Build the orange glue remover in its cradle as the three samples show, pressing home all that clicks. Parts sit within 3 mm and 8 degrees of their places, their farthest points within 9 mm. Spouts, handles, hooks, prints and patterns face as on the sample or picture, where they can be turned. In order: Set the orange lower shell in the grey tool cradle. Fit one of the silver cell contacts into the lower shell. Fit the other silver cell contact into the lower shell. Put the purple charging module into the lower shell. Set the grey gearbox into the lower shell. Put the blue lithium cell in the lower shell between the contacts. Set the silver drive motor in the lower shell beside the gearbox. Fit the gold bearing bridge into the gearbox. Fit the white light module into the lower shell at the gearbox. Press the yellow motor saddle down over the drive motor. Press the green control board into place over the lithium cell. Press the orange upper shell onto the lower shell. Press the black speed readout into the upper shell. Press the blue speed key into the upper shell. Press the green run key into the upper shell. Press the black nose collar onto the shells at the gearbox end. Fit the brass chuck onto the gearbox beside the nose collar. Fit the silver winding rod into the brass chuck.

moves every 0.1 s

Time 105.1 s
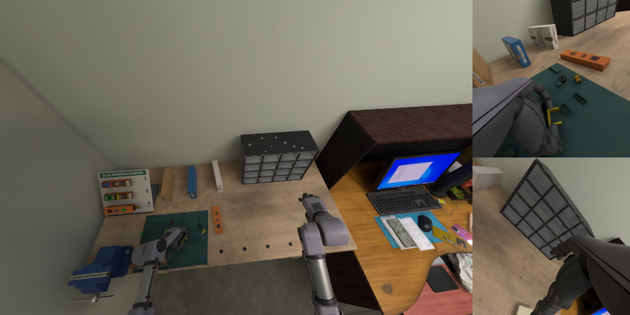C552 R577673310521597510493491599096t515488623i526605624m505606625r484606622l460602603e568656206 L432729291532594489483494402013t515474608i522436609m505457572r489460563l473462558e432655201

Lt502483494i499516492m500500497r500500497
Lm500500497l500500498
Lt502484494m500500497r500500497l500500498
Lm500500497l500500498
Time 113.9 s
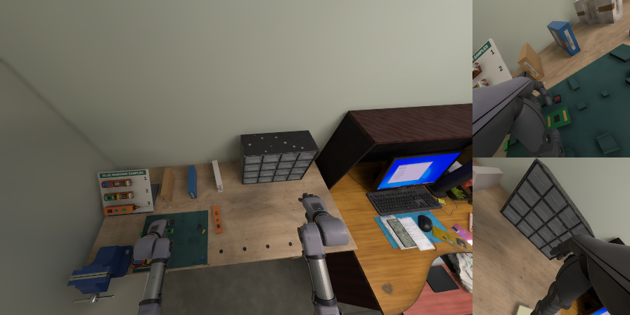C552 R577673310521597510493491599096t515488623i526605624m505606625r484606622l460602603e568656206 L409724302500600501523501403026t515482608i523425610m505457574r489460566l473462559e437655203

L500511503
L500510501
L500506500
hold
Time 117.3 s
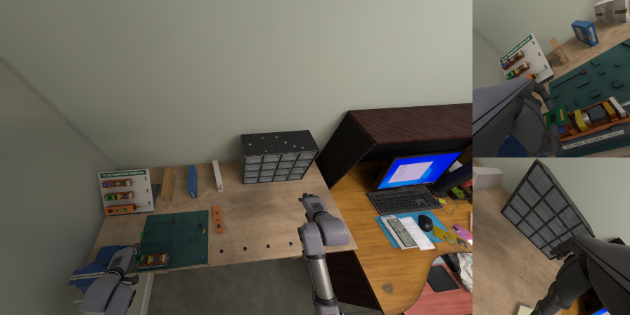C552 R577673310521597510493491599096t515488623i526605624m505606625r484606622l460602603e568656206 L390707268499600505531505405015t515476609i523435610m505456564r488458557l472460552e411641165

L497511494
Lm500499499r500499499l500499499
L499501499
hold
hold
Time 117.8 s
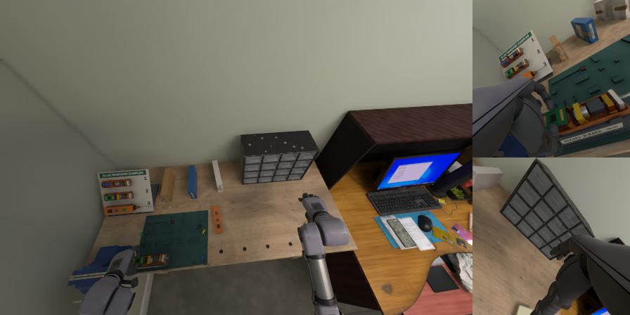C552 R577673310521597510493491599096t515488623i526605624m505606625r484606622l460602603e568656206 L389709267499600505531505405016t515475609i523435610m505455563r488457555l472459551e411641164

L501502501499500499500
L502503501497501498500
L501503501
L499503501
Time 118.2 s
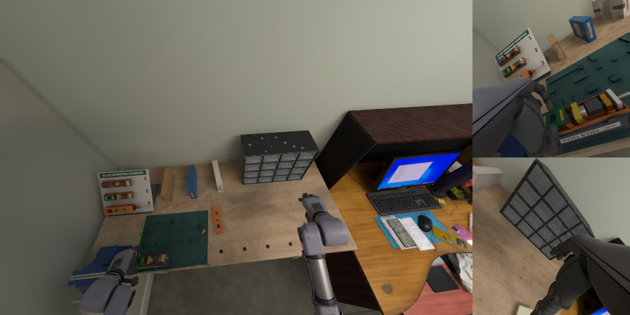C552 R577673310521597511493491599096t515488623i526605624m505606625r484606622l460602603e568656206 L390710268501600502531502405016t514475609i523435610m505455563r488457555l472459551e411641166

L499503500
L500500500
L499501500
hold
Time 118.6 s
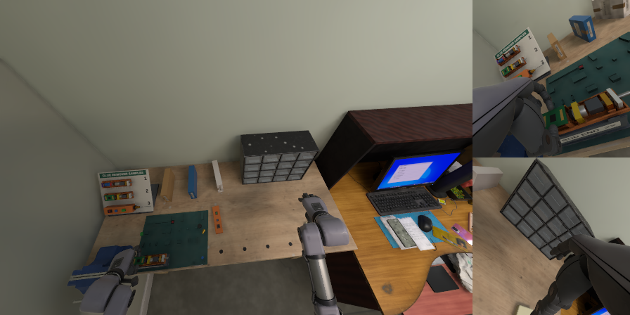C552 R577673310521597510493491599096t515488623i526605624m505606625r484606622l460602603e568656206 L390710268501600502531502405016t515475609i523435610m505455563r488457555l472459551e411641166

hold
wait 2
L499504499500500501500
L500506498
hold
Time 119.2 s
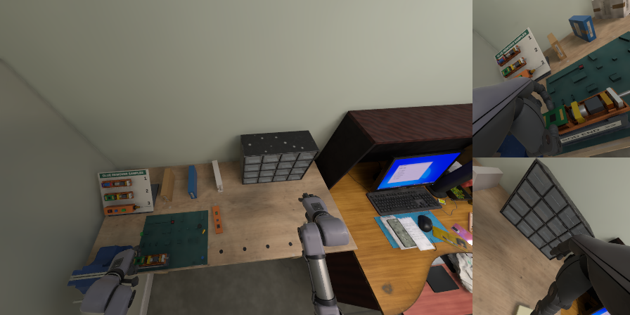C552 R578674311521597511492491599096t515488623i526605624m505606625r484606622l460602603e569657207 L391712267500600503531502405016t515475608i523435610m505455563r488457555l472459551e413643165

hold
hold
L501508496
L501510495
hold
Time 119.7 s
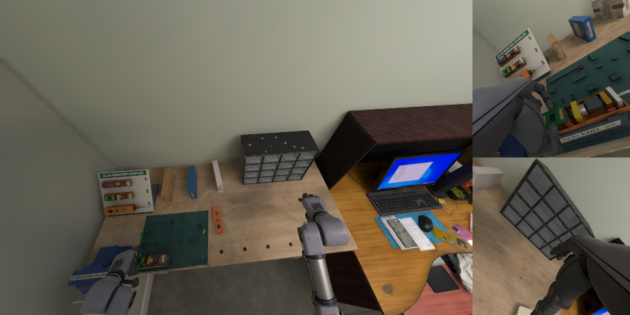C552 R577673311521597511493491599096t515488623i526605624m505606625r484606622l460602603e568656206 L390711267500600503530503405016t515475607i523434609m505455563r488457555l472459551e411642165

hold
L502511495
L502513494
hold
hold
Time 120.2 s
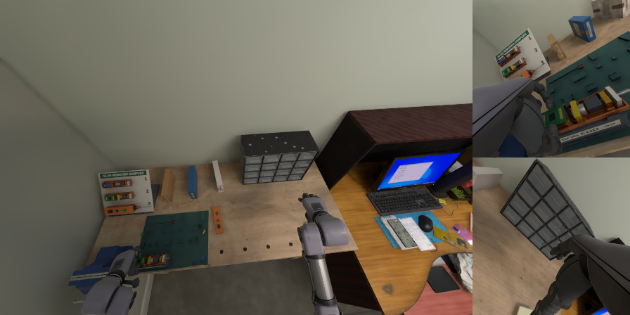C552 R577673311521597511493491599096t515488623i526605624m505606625r484606622l460602603e568656206 L390711267500600504530503405016t515475607i523434609m505455563r488457555l472459551e412642165

L502512494
hold
hold
L502514493
L503516492
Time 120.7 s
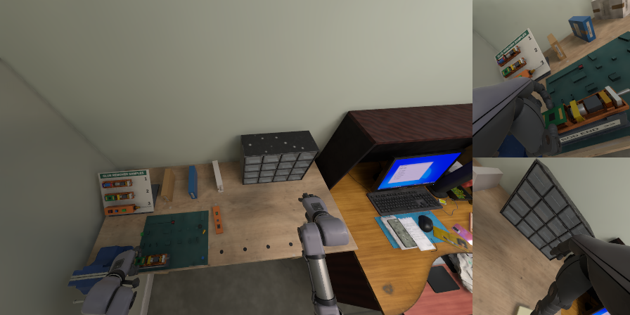C552 R577673311521597511493491599096t515488623i526605624m505606625r484606622l460602603e568656206 L390711267500600504530504405016t515475607i523433608m505455563r488457555l472459551e412642165

hold
Lt502488498
hold
hold
L501506496t501494499i499508498
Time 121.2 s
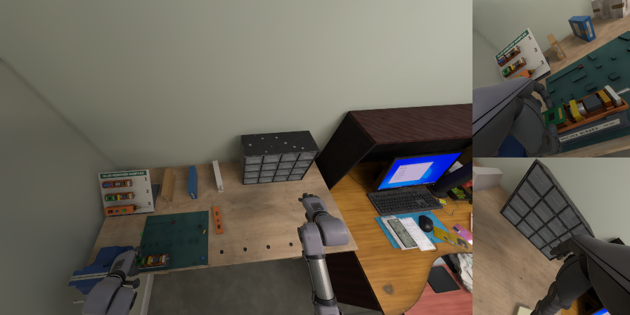C552 R577673311521597511493491599096t515488623i526605624m505606625r484606622l460602603e568656206 L390712267500600504530503405016t515474606i523433608m505455563r488457555l472459551e412642165

L500500500t500499500i500501500
L500499501t500501500i500499500
hold
L500499501t500502500i500499500
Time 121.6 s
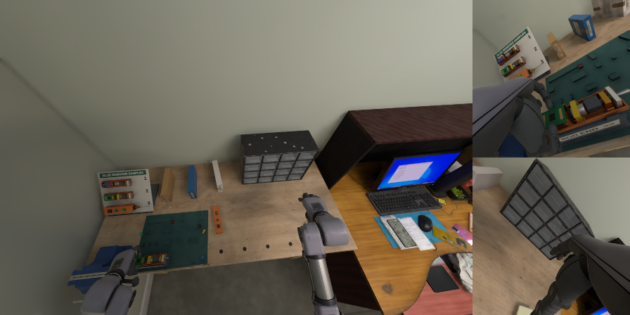C552 R578674311521597511492491599096t515488623i526605624m505606625r484606622l460602603e569657207 L391712267501600502531502405017t514475607i523432609m505455563r488457555l472459551e413643165

L500498500t500502500i500498500
L501492501500498500500t500503500i500496500m500501502r500501502l500501502
L503486504500494500500t500503501m500501505r500502506l501502505
L508486510500484500500t501502501i500497501m500500506r500503506l501503505
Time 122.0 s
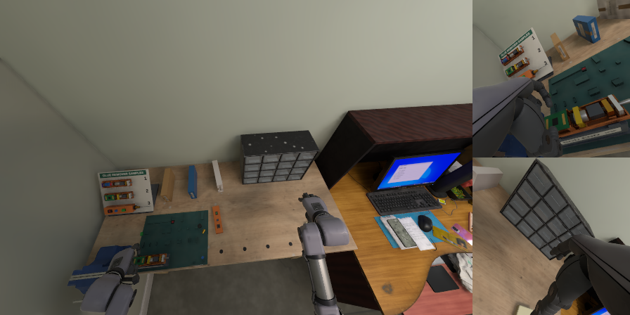C552 R577673310521597511493491599096t515488623i526605624m505606625r484606622l460602603e568656206 L391707268500600502537502407022t514479607i523429609m505456566r488459559l473461554e411642165

L513489516499474500500t501501501m500500506r500502507l500502505
L517493519499466500500m500500505r500501505l500501504
L517494520499461500500m500501505
L517495520499460500500l500500502
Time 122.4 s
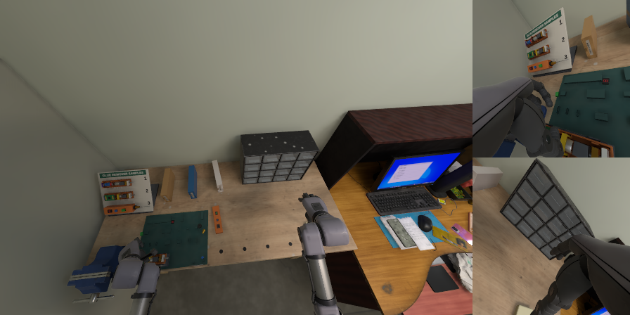C552 R578674311521597511492491599096t515488623i526605624m505606625r484606622l460602603e569657207 L398705276500600501579501439022t515479608i523428610m505456573r489460565l473463559e433654177

L517495520499461500500r500500501
L516495519499467500500
L514496518499474501500
L509497511499485501500
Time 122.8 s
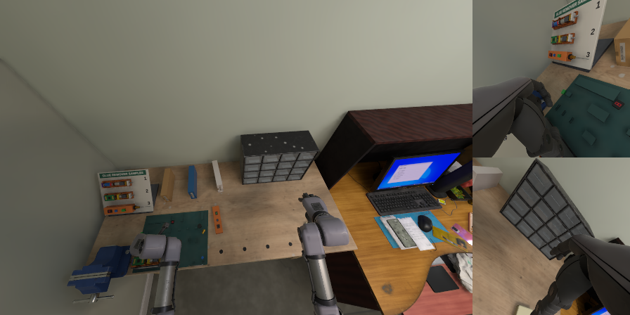C552 R578674311521597511492491599096t515488623i526605624m505606625r484606622l460602603e569657207 L405703284500600501598500479022t515479608i523428610m505457574r489460566l473463559e449657197

hold
hold
L500501500
B500499499
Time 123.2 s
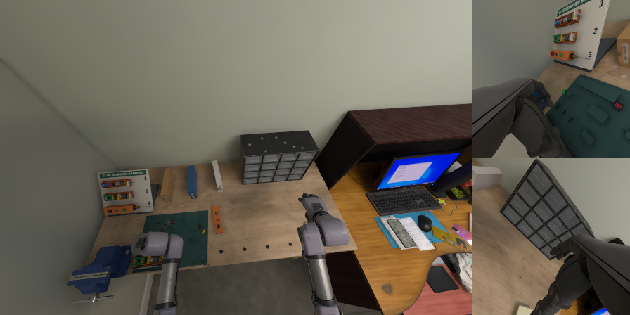C552 R577673310521597511493491599096t515488623i526605624m505606625r484606622l460602603e568656206 L404701284499600500598501480022t515479608i523428610m505457574r489460566l473463559e449656200

B501491493
B502477481
B503462467
B503450458
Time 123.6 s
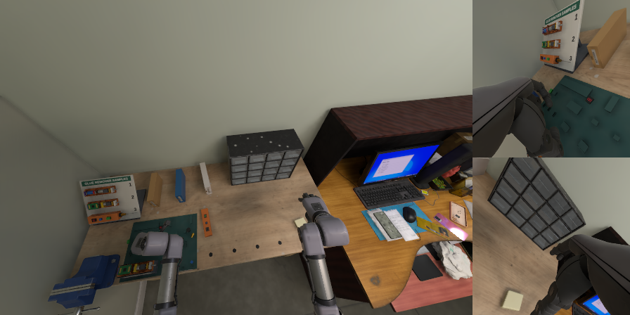C552 R582675308521597510495491599096t515488623i526605624m505606625r484606622l460602603e568658205 L408704287499600500597500478022t515479608i523428610m505457574r489460566l473463559e449658200

B503445454
B503447456
B503455462
B502469473
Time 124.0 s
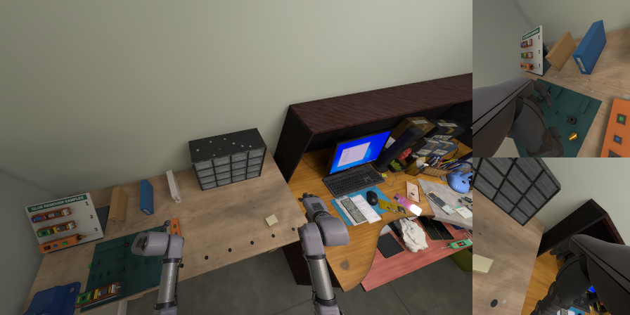C552 R577677306521597510495491599096t515488623i526605624m505606625r484606622l460602603e563660202 L403706284499600500598500478022t515479608i523428610m505457574r489460566l473463559e444661198

B501485486
hold
hold
hold
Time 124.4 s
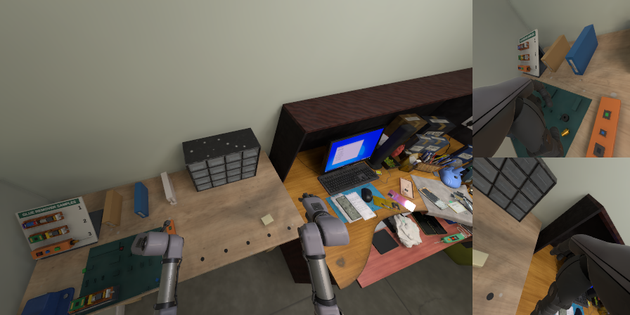C552 R576675308521597510494491599096t515488623i526605624m505606625r484606622l460602603e566658204 L403703284499600500598501479022t515479608i523428610m505457574r489460566l473463559e447658199

hold
hold
hold
L506508507500491500500t500503500i500498500
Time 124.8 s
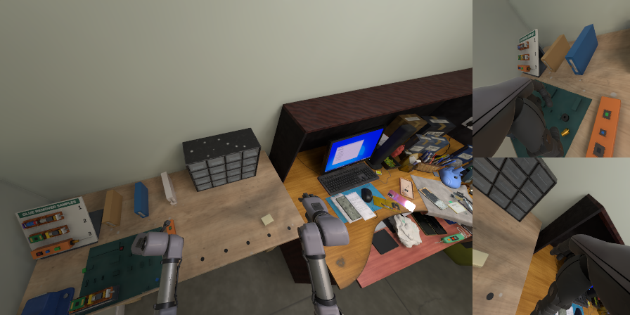C552 R577675308521597510494491599096t515488623i526605624m505606625r484606622l460602603e566658204 L403704284499600500598501481022t515479608i523428610m505457574r489460566l473463559e447658199

L512517514500480500500t500506500i500495500
L516522519500469500500
L516524519500463500500
L516524520500461500500
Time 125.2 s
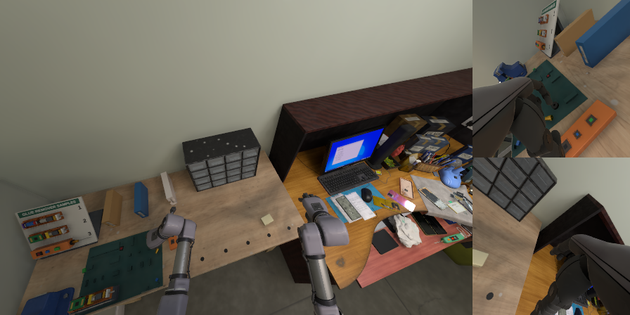C552 R577675308521597510494491599096t515488623i526605624m505606625r484606622l460602603e566658204 L410714292500600500596500529030t515485608i524423610m505457574r489460566l473463559e452655217

L515523519500464499500
L512523514500472499500
L507521508500483500500
L504513502500492500500
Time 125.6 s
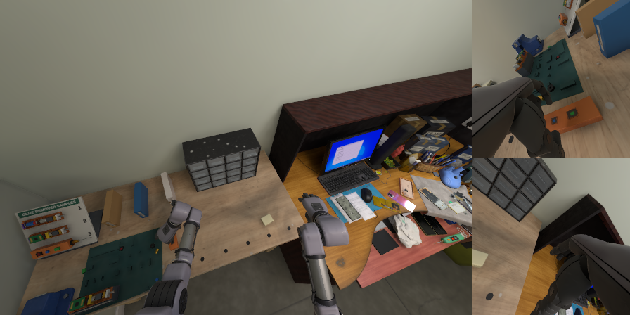C552 R577675308521597510494491599096t515488623i526605624m505606625r484606622l460602603e566658204 L415723297500600500579500561030t515485608i524423610m505457574r489460566l473463559e451647237

L501504500
hold
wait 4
L499500500
hold
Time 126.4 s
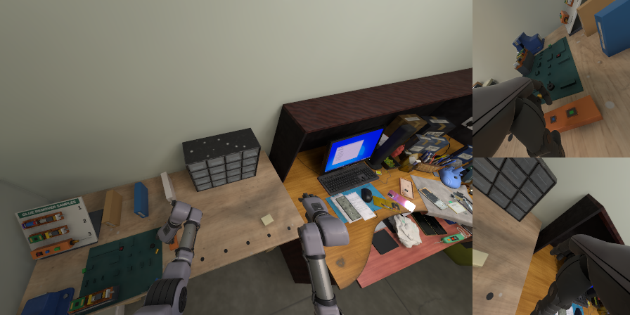C552 R577675308521597510494491599096t515488623i526605624m505606625r484606622l460602603e566658204 L415724297500600500579500561030t515485608i524423610m505457574r489460566l473463559e451646239

hold
hold
L499506499
L497511499
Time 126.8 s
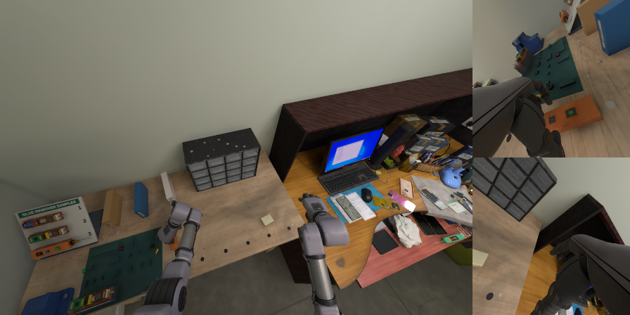C552 R577675308521597510494491599096t515488623i526605624m505606625r484606622l460602603e566658204 L414725297500600500579500561030t515485608i524423610m505457574r489460566l473463559e451646239

L497511499
L499509499
L501506499499500500500
hold
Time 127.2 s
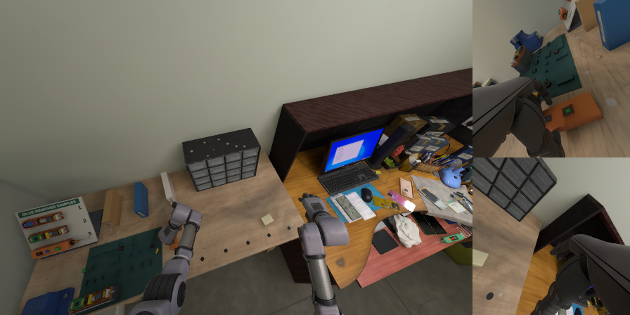C552 R577675308521597510494491599096t515488623i526605624m505606625r484606622l460602603e566658204 L414729297500600499579500561030t515485608i524423610m505457574r489460566l473463559e450645241

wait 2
Lt500498500i500502500
Lt500495500i499505500
hold
Lt500495500i499505500
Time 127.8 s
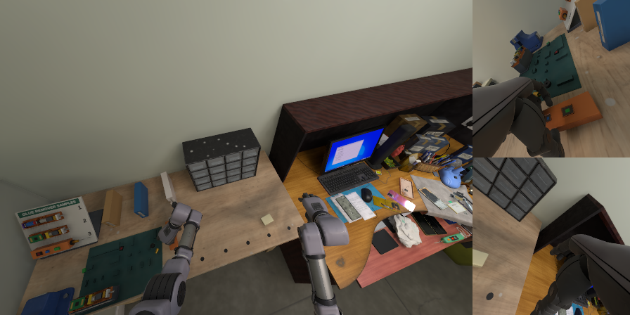C552 R577675308521597510494491599096t515488623i526605624m505606625r484606622l460602603e566658204 L414728297500600499579500561025t515481608i523427610m505457574r489460566l473463559e450644241

Lt500496500i499505500
Lt500499500i500502500
Lt501496499i500505498m500500499r500500499l500500499
Lt501489497i499511495m500500497r500500497l500500498
